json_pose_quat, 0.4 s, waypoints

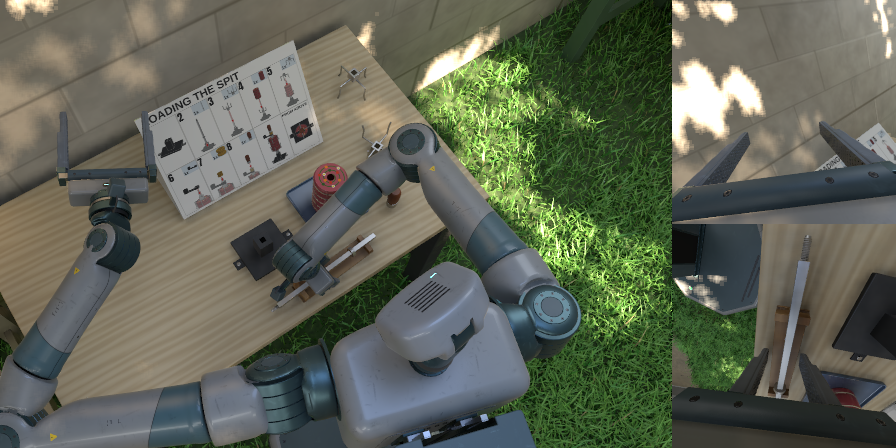R 393 53 749, 15 -35 -92, 92 38 0, 56. L 618 431 1232, 99 -9 -7, -10 -98 -20, 128. Base. Camera -117 276 2338, 36 -16 -92, -27 -96 6
{"right": {"position": [0.393, 0.053, 0.749], "rotation": [0.162, 0.544, 0.816, -0.108], "gripper": 0.056}, "left": {"position": [0.618, 0.431, 1.232], "rotation": [0.038, -0.725, 0.103, -0.680], "gripper": 0.128}, "base": [0.000, 0.000, 0.000]}

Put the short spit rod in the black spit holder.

{"right": {"position": [0.393, 0.053, 0.745], "rotation": [0.161, 0.545, 0.816, -0.104], "gripper": 0.016}, "left": {"position": [0.618, 0.430, 1.232], "rotation": [0.038, -0.724, 0.104, -0.680]}}
